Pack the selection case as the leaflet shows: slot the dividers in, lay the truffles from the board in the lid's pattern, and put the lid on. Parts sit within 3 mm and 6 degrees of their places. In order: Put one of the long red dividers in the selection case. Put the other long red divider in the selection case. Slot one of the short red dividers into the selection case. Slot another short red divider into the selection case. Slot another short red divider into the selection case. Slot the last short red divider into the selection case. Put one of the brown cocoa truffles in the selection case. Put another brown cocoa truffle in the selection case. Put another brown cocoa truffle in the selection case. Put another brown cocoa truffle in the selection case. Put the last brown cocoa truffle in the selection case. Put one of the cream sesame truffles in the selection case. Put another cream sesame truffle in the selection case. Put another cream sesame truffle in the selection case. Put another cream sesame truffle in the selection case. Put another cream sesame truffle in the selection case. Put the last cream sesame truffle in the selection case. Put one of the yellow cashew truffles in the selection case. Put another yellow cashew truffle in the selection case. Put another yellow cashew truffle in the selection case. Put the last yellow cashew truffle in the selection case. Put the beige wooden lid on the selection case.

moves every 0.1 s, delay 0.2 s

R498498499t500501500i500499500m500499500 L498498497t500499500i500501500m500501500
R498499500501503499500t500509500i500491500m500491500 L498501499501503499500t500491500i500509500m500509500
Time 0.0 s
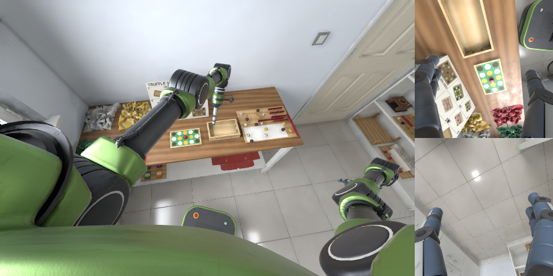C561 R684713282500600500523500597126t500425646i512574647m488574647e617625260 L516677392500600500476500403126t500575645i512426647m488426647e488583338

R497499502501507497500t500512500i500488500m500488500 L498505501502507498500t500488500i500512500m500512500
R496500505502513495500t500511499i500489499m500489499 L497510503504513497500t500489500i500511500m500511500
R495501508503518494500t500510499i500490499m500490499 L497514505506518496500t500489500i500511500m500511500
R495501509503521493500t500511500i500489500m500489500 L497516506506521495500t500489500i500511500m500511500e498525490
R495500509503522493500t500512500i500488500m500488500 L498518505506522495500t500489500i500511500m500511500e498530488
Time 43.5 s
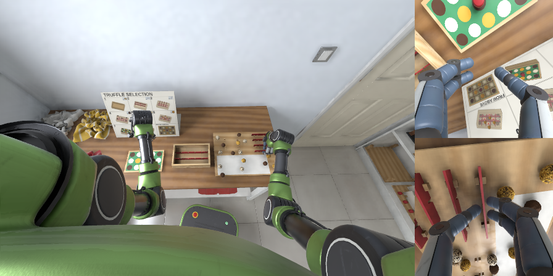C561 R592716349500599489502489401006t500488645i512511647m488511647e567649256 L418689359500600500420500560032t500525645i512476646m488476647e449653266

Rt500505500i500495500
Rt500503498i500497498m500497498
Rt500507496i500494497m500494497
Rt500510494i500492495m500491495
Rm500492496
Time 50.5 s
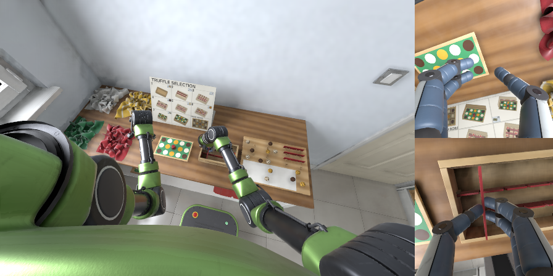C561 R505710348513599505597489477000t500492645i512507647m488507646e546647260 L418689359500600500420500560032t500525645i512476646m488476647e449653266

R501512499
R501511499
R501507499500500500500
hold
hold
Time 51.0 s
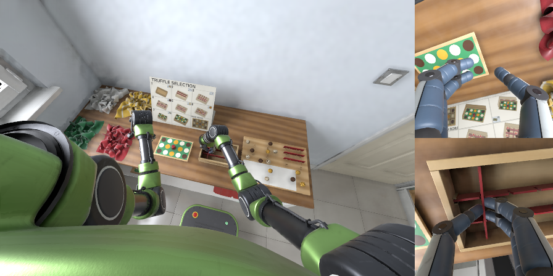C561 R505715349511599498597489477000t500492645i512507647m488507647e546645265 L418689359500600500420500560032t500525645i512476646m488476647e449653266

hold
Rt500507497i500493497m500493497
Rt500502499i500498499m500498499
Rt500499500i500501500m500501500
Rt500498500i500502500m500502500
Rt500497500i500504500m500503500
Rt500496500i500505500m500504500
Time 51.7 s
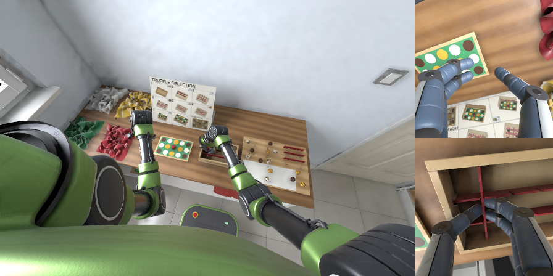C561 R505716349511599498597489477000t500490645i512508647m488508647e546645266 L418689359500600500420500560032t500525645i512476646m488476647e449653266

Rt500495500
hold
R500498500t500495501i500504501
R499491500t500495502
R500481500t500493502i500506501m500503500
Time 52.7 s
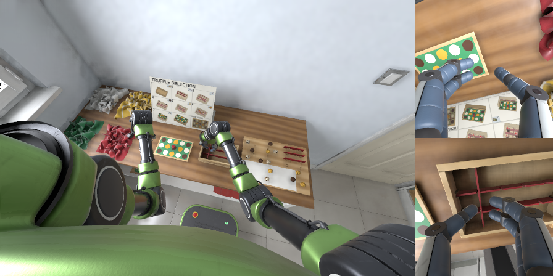C561 R507705349511599498596489475017t500482646i512517647m488515647e547645264 L418689359500600500420500560032t500525645i512476646m488476647e450653265

R568495492499523500500
R569498492500523500500
R569500492500523500500
R569500491500524499500
R569500491500524499500
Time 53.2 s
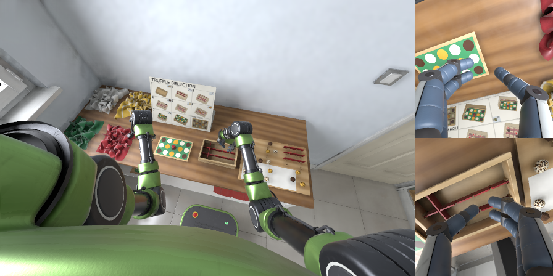C561 R533700346509599495585490448015t500484646i512515647m488515647e554649255 L418689359500600500420500560032t500525645i512476646m488476647e449653266

R569500491500524499500
R570500492500523500500
R570500492500523500500
R570499492500523499500
R569499492500524499500
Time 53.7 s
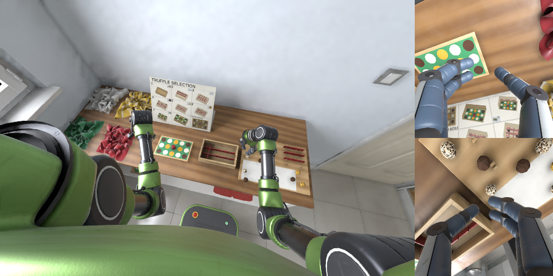C561 R562700343506599492562490422015t500484646i512515647m488515647e560651248 L418689359500600500420500560032t500525645i512476646m488476647e449653266

R569500491500524499500
R569500491500523499500
R569500492500523499500
R569499492500523500500
R569499492500523500500
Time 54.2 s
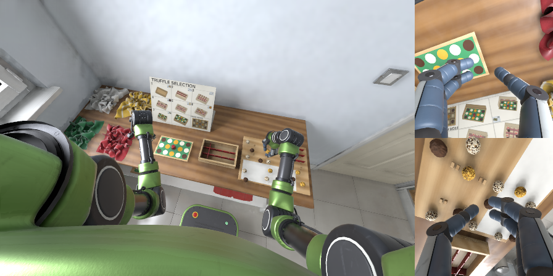C561 R591701340503599490532490406015t500484646i512515647m488515647e565651247 L418689359500600500420500560032t500525645i512476646m488476647e449653266

R570499491500524499500
R569500492500524499500
R566502492500523499500
R561504492500520499500
R546510494500515499500
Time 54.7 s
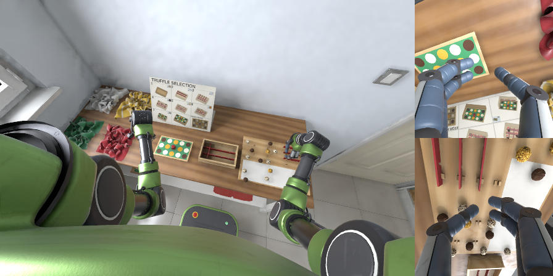C561 R620701337499599490498490401015t500484646i512515647m488515647e573649252 L418689359500600500420500560032t500525645i512476646m488476647e449653266

R529515496500510499500
R514513497
hold
R501501499
hold
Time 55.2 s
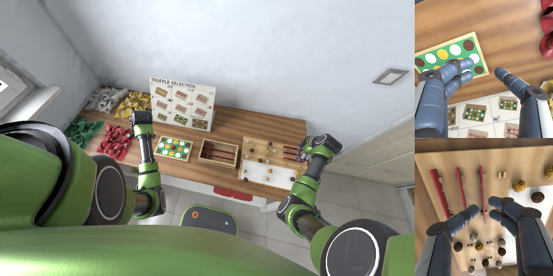C561 R635705335497599489480489403015t500484646i512515647m488515647e579647255 L418689359500600500420500560032t500525645i512476646m488476647e449653266

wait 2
R498507498500501500500
R497514497500502500500
R496522497
R497524497501502500500
R498521498
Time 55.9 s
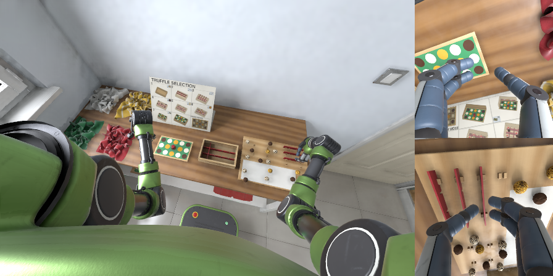C561 R635708334498599490479489403015t500484646i512515647m488515647e579647255 L418689359500600500420500560032t500525645i512476646m488476647e449653266

R499516498
hold
hold
hold
R500500499t500505500i500495500m500495500
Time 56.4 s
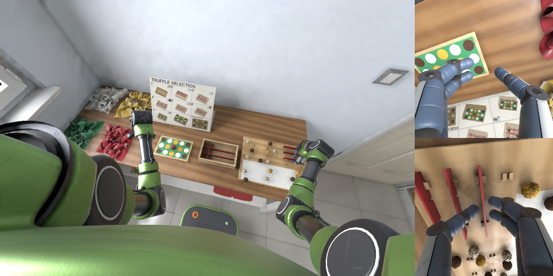C561 R634716334497599490477490403015t500484646i512515647m488515647e579647255 L418689359500600500420500560032t500525645i512476646m488476647e449653266

hold
Rt500506500i500494500m500494500
Rt500506500i500494500m500494500
Rt500506500i500494500m500494500
Rt500501499i500499499m500499499
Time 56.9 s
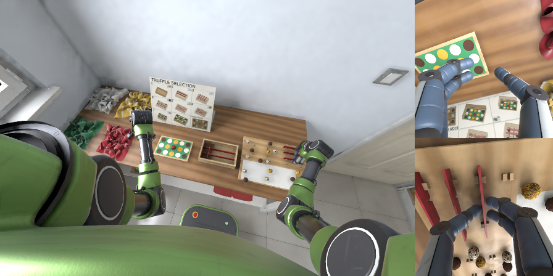C561 R634716334497599490477490403005t500488646i512511647m488511647e579647255 L418689359500600500420500560032t500525645i512476646m488476647e449653266

Rt500505497i500497498m500496498
Rt500509495i500494496m500494496
Rt500511495i500492496m500492496
hold
hold
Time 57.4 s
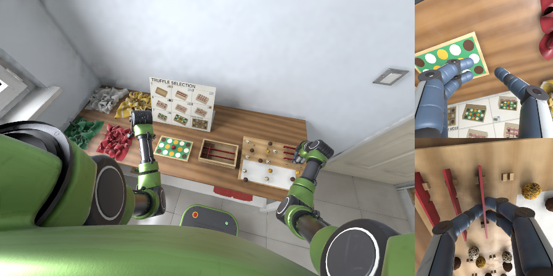C561 R634716334497599490477490403000t500492645i512508646m488508646e579647255 L418689359500600500420500560032t500525645i512476646m488476647e449653266

R499491499t500509496
R499480499
R496465500500499500500
R491455500499497500500
R474460502499491499500
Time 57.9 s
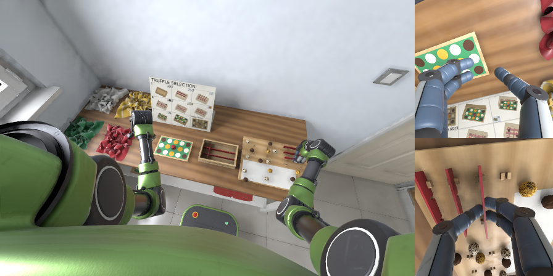C561 R634712334497600490477490403000t500492645i512508646m488507646e579647254 L418689359500600500420500560032t500525645i512476646m488476647e449653266

R457472503499484499500
R444485505500479499500
R439493505500477499500
R437497505500477499500
R437499505500476498500
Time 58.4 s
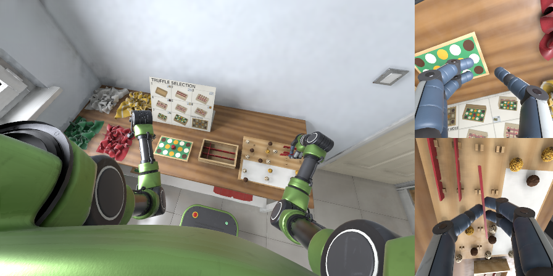C561 R620700336501599490496490401000t500492645i512508646m488507646e573649251 L418689359500600500420500560032t500525645i512476646m488476647e449653266

R437500505501476499500
R437500505501476499500
R436499505501477499500
R437499505501477499500
R437499505501477499500
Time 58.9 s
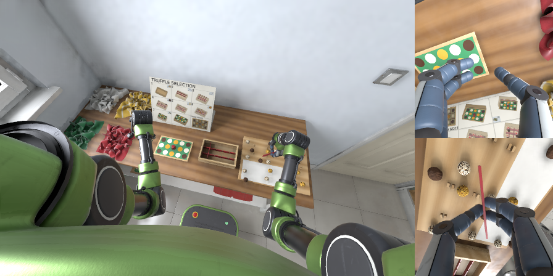C561 R594700338507599492529490405000t500492645i512508646m488507646e565651246 L418689359500600500420500560032t500525645i512476646m488476647e449653266

R437500505501476499500
R437500505501476499500
R437500505501476500500
R438499505501477500500
R438499505501477500500
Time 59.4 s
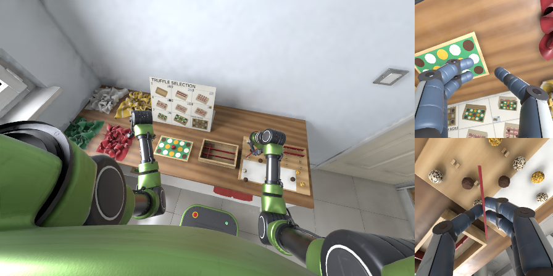C561 R567700341512599496560489420000t500492645i512508646m488507646e561652244 L418689359500600500420500560032t500525645i512476646m488476647e449653266

R437499504501477500500
R437499504502476500500
R438499504502476500500
R438499505502476500500
R440500504502477500500
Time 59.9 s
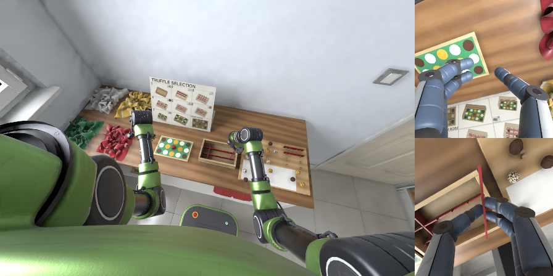C561 R541699344514599502583490445000t500492645i512508646m488507646e557651247 L418689359500600500420500560032t500525645i512476646m488476647e449653266

R444500504502479500500
R456504503501483500500
R469506502501488501500
R483506501
hold
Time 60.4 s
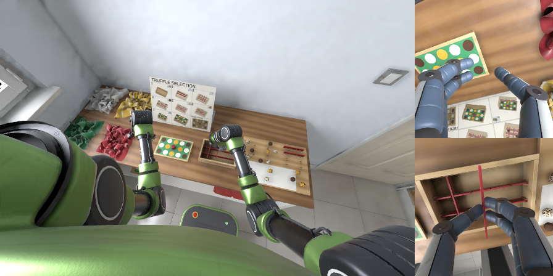C561 R518700346513599508595489472000t500492645i512508646m488507646e552650253 L418689359500600500420500560032t500525645i512476646m488476647e449653266

R498501498500499500500
hold
R501499499500500500500
R501499499
hold
R501500499
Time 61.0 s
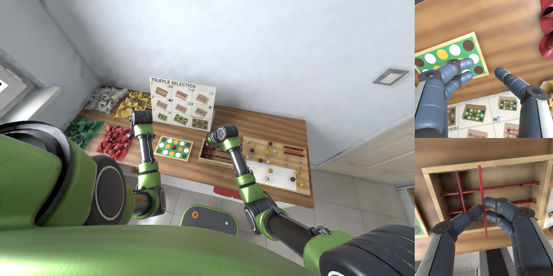C561 R515702346513599509597490476000t500492645i512508646m488507646e551649254 L418689359500600500420500560032t500525645i512476646m488476647e449653266

R501504499
R501507499
R500510499
R500512499501499500500
R500512497
R500511495
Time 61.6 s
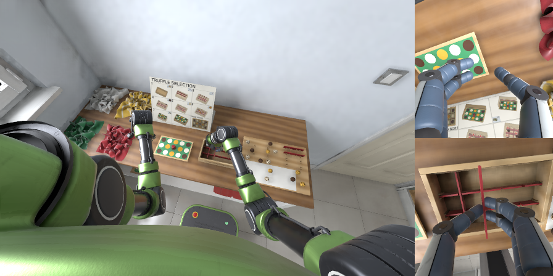C561 R515704346512599509596490476000t500492645i512508646m488507646e551649254 L418689359500600500420500560032t500525645i512476646m488476647e449653266

R500510496499500500500
R500510498497500501500
R501510502492500502500
R502511503489500503500
R502512503491500502500
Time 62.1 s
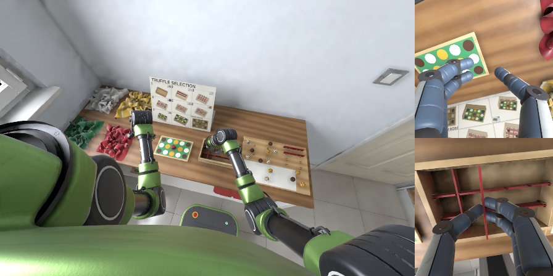C561 R515709346512599509597490477000t500492645i512508646m488507646e551649254 L418689359500600500420500560032t500525645i512476646m488476647e449653266

R501513501
R501513499
R501511499
R500507499
hold
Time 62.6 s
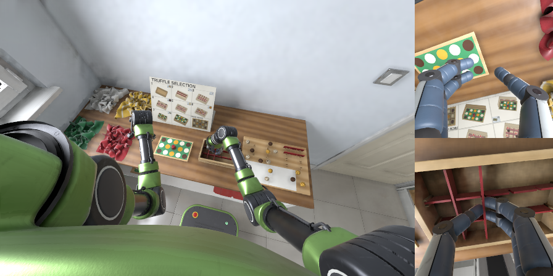C561 R515715346510599498597490478000t500492645i512508646m488507646e550647261 L418689359500600500420500560032t500525645i512476646m488476647e449653266

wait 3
Rt500507497i500494498m500494498
Rt500502499i500498499m500498499
Rt500499500i500501500m500501500
Rt500498500i500502500m500502500
Rt500497500i500503500m500503500
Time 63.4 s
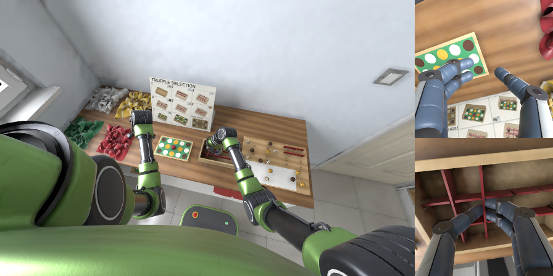C561 R515716346510599498597490478000t500492645i512508646m488508646e550647261 L418689359500600500420500560032t500525645i512476646m488476647e449653266

Rt500497500i500503500m500503500
Ri500503500
Ri500503500
R501498499
R501491499i500502500
R502481499t500497500i500504500m500502500
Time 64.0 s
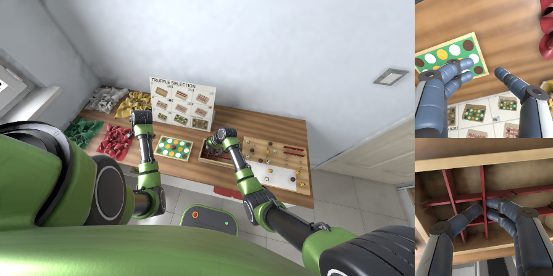C561 R515716346510599498597490478007t500488645i512512646m488512646e550647261 L418689359500600500420500560032t500525645i512476646m488476647e449653266

R505466499499502500500i500504500
R511456499499504500500t500497500m500502500
R528461499500510500500i500500501m500502500
R546474498500516500500
R559487497500521500500
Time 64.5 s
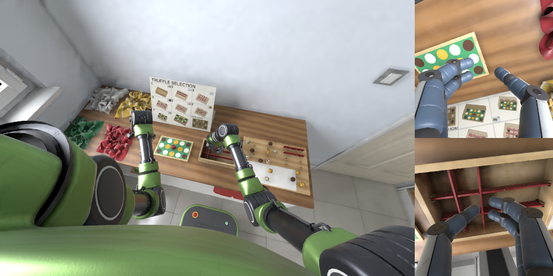C561 R516707347510599498597490476013t500485645i512516646m488514646e550647260 L418689359500600500420500560032t500525645i512476646m488476647e449653266

R564495498500523500500i500499500
R565498498500524500500
R565499498500524500500
R565499498500524499500
R565500498500524499500
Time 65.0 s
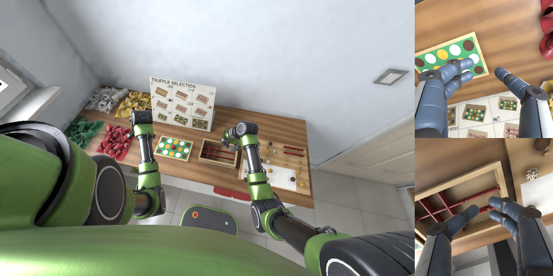C561 R538700346508600495586491450014t500484645i512515647m488515646e557650254 L418689359500600500420500560032t500525645i512476646m488476647e449653266

R565500498500524499500
R565500498500524499500
R565499498500524499500
R565499498500524500500
R565499498500524500500
